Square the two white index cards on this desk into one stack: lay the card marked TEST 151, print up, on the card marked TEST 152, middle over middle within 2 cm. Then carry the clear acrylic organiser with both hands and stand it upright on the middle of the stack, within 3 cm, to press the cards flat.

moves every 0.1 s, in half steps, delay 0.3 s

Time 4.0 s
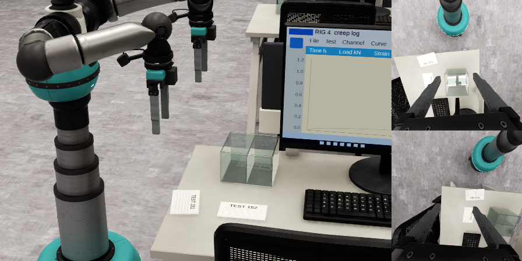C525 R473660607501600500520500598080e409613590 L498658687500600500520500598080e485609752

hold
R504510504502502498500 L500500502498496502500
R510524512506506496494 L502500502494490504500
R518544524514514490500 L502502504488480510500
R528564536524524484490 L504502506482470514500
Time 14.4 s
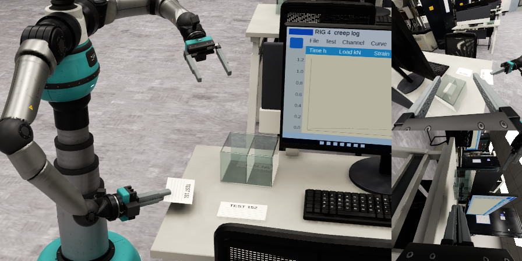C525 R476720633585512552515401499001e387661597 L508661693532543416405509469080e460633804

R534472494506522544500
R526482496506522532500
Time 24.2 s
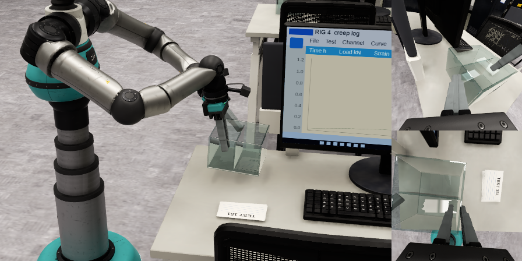C525 R515704662517598495475499403017e452655624 L527704696554551433438471427000e459663792

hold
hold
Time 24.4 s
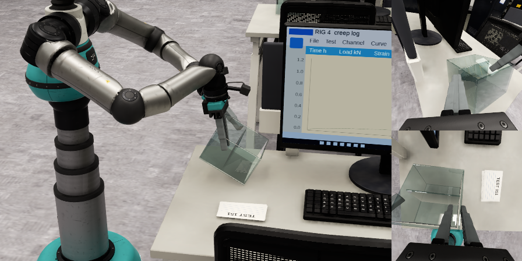C525 R515703662517599495475500403020e452655624 L527703696554551433438470428000e459663792

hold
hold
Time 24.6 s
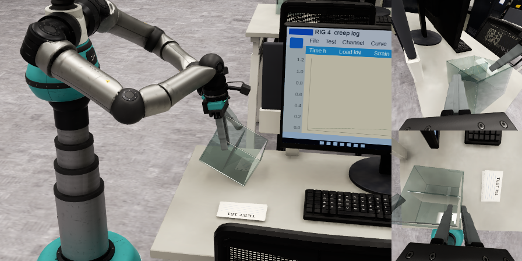C525 R515703662517599495475500403019e452654624 L527703696554550433438470428000e459663792

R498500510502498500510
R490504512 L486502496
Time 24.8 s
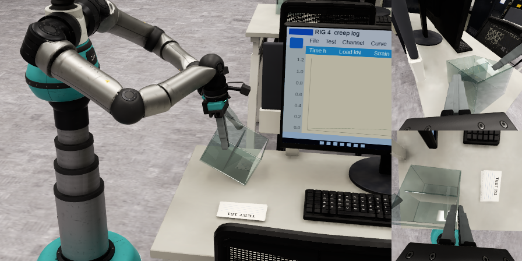C525 R515703661516598495474499403004e452654624 L528703697555551433438471427000e459663792

R478510514 L474508498
R468518512 L468516504
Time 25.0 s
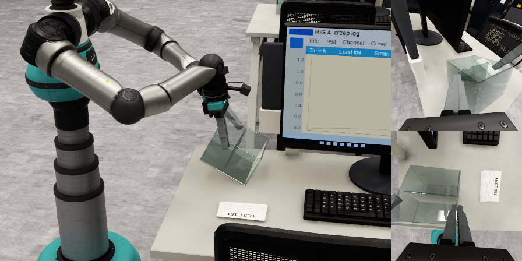C525 R515703661517598495474499403004e452654624 L527703697555551433438471427000e459663793

R464524514 L464522506
R466528514 L464526506
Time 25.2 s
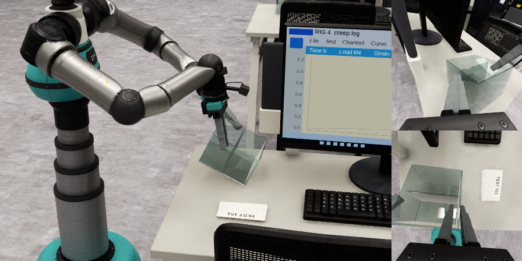C525 R513704663517598495474499403014e451655623 L525704697554551433438471427000e457664793

R470530512 L466526504e468524506
R476526510 L472524502e470526502
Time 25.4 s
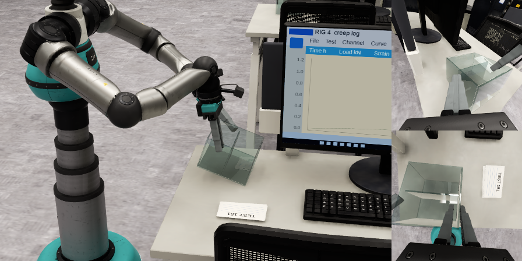C525 R510706663517598495475500403014e450656622 L522706698554550433438471427000e456664794

R482520508 L478520500e476520500
R490510506 L488512500e484512498
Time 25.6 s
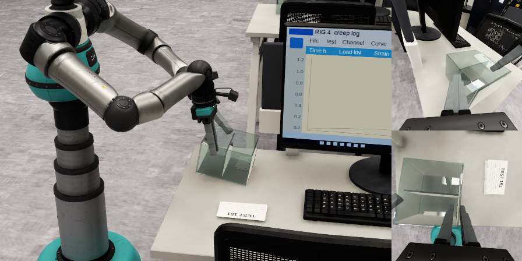C525 R506709664517598495475500403014e448658621 L519708699554550433438471427000e452666795

R496504504500500500511 L494506500e490508498
R498502500 L498504508e494502504
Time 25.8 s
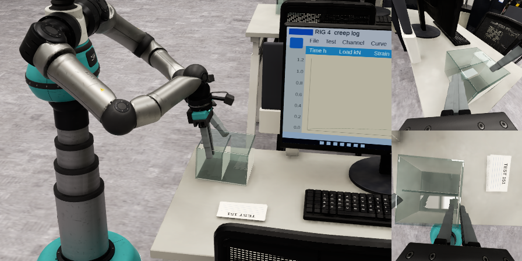C525 R504712665517599495475500403014e447660621 L516711699554550433438471427000e449669796

R496502492500500500500 L504504518e496494510
R502500486502502500500 L514510518e498496504
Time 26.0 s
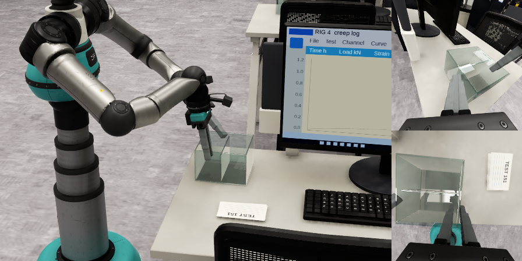C525 R503712665517598495475500403015e446661620 L516711699554550433438471428000e447670796

R510500486502504500500 L518516508498502500500
R510500490 L512514502
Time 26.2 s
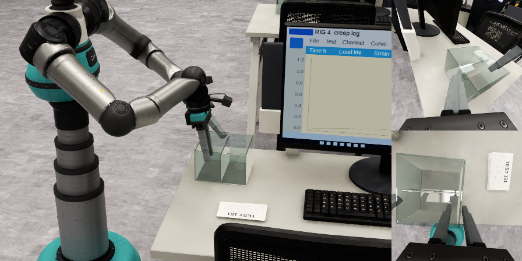C525 R503713665517598495475500403025e446661620 L515712700554550432437470428000e446670796

hold
L500500500
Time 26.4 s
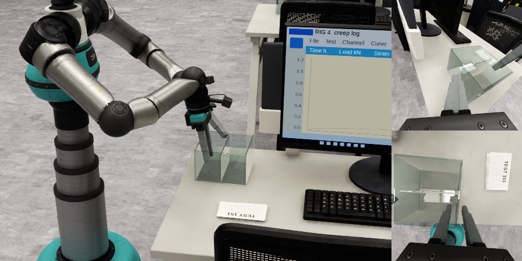C525 R503712664517599496474500403025e445661619 L517713702554550432437470428000e446670797

hold
R500502502
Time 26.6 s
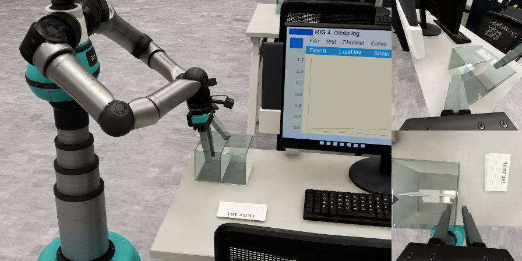C525 R504712663517599496473501404025e445661619 L518714702553550431437470429000e447670796

R500504506500498500500 L496502496502498498500
R500508510498496500497 L492504492502496498500
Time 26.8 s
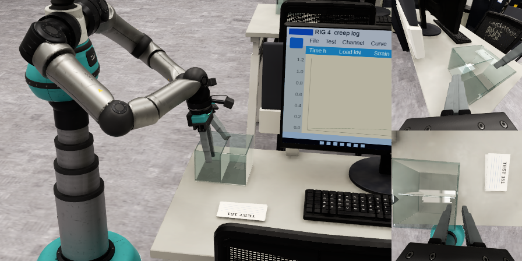C525 R504712663517598496473501404025e445660619 L518714702553550431437470429000e447670796

R500510506 L490504488502496500500
R498510502500498500496 L492504488
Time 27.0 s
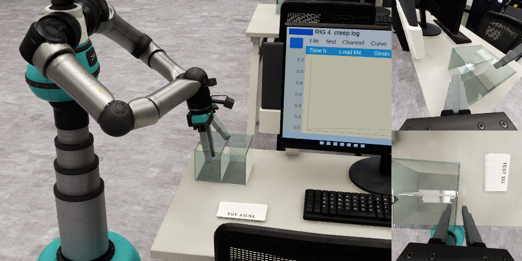C525 R504713663517598496473501404025e445661619 L518714702554550432437470429000e447670796

R498510500 L492504488e486522488
R500506500500500500491 L492504488e484522488
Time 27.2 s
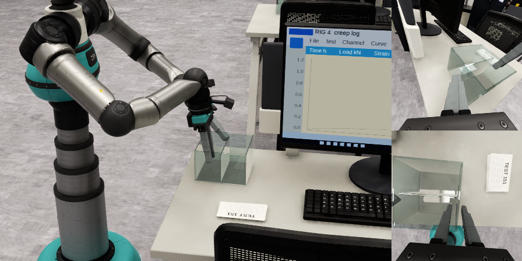C525 R504714664517598495475500403022e446661620 L517715701555550433438471427000e446672795

L494502490
R502500504500500498490 L496500490
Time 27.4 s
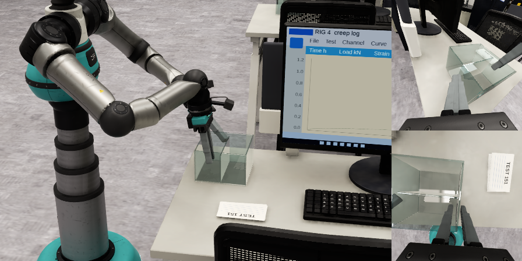C525 R504715664517598496475500403019e445661620 L516715700555550434438471427000e445673794

L494502488
R502502508 L492502484
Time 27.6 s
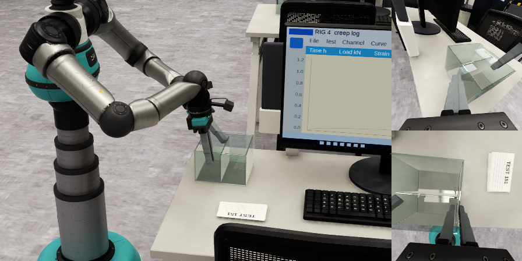C525 R504715664517598495475499403009e445662620 L516715699555550434438471427000e443676793

L492502482
L492502482
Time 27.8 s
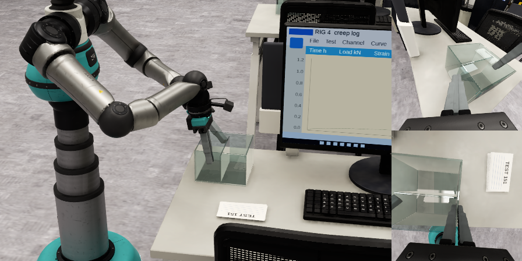C525 R504715663517598495475499403004e445662620 L516715699556551434439472426000e443676792

L492502482
hold
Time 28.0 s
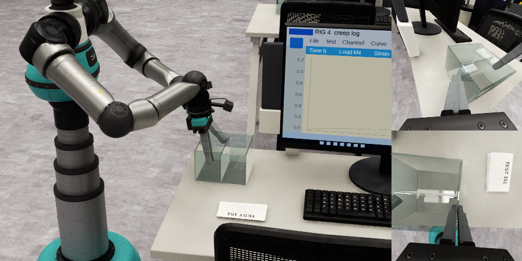C525 R504715663517598495475499403004e445662620 L516715699556551435439472426000e442677792

hold
R502490508 L492492486
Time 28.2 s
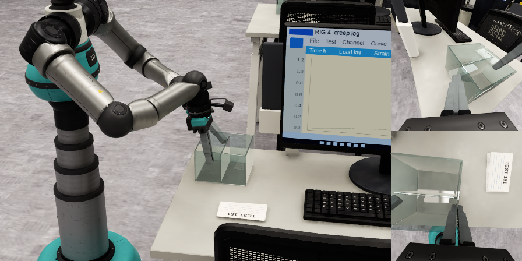C525 R504715663517598495475499403004e445662620 L516715698557551435439472426000e442677791

R502480506 L492480488
R504464508 L496462490
R502458508 L496454492
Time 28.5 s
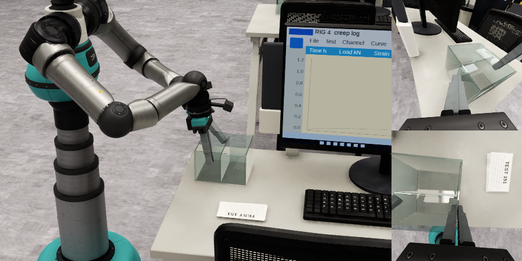C525 R504715663517598495475499403004e445662620 L516715698557551435439472426000e442677791

R502456508 L496454490
R504460506 L496458490
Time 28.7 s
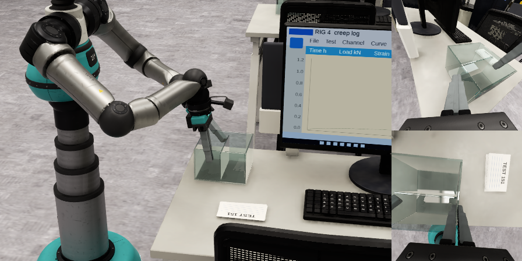C525 R504713663517598494475499403004e445661620 L516713698556551435439472426000e443677792

R504470508 L496468492
R502480508 L496476492
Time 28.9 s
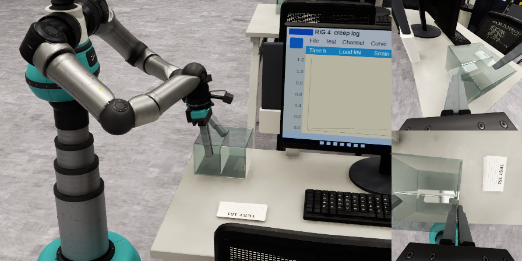C525 R504708663517598495475499403004e446659619 L515709698556551435439472426000e443676793

R502488508
hold
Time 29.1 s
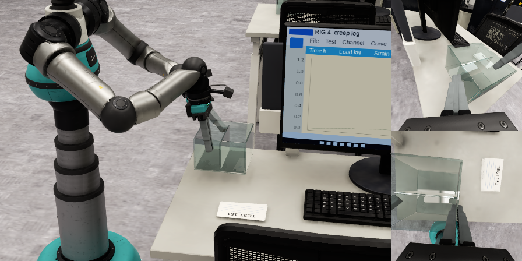C525 R504705663517598495475499403004e447658619 L516705698556551435439472426000e444674793

hold
R506492496 L498490480
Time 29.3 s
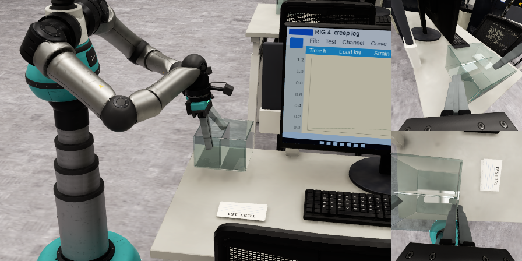C525 R504703663517598495475499403004e447657619 L516704698556551435439472426000e445674794

R508488480 L502484464
R512482454 L506478438496504500500e532514458
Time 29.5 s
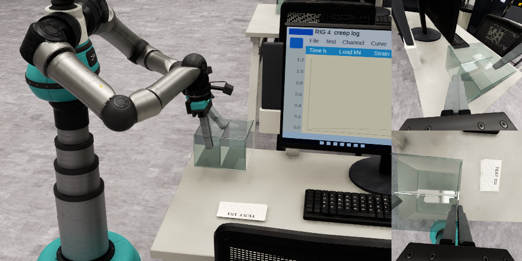C525 R504703663517598494475499403004e447657619 L516703698556551435439472426000e445674794

R516478436 L508474418496506500500
R518482422 L508476406498510500500
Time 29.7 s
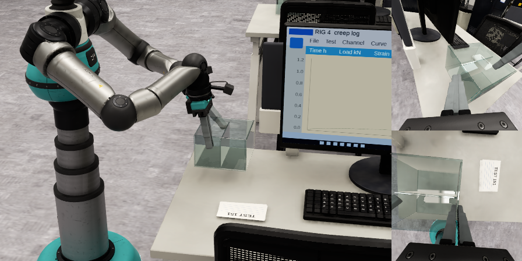C525 R504702661517598494475499403004e447656618 L516703697556551435439472426000e445674793

R518488416 L508480400498512498500
R518492414 L508486396496514498500
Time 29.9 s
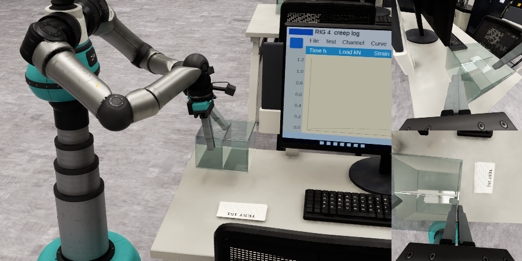C525 R505700655517598495475499403004e445655615 L517701690555551434439472426000e448676789

R518496414 L506490396496516500500
R520498414 L506490396496516500500
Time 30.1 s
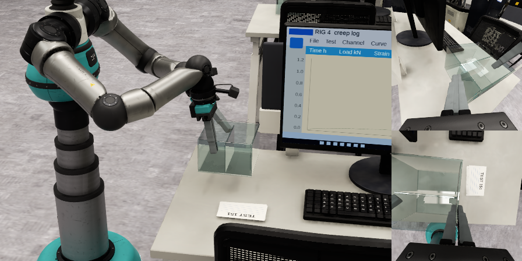C525 R507699645517598496475500403004e443653611 L519699681553552433437472428000e453678781

R522500414500500498500 L508490396496514498500e538488420
R524504416 L510494396496512498500
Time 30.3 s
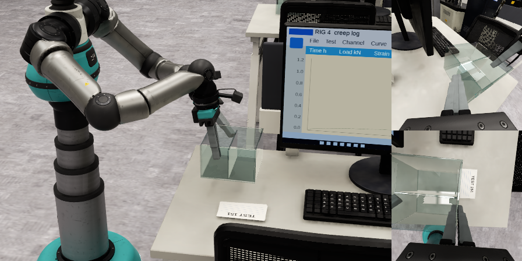C525 R508698635517598496475500403004e440651608 L520699671551551431434472431000e457679773

R526512422 L512500402496512500500
R522530444 L508520424
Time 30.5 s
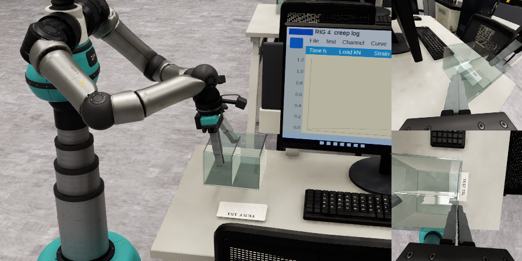C525 R510698625517599496476500403004e438649605 L522699661547552429431472434000e461679764

R518548470 L502538450496506498500
R510546492 L494536472
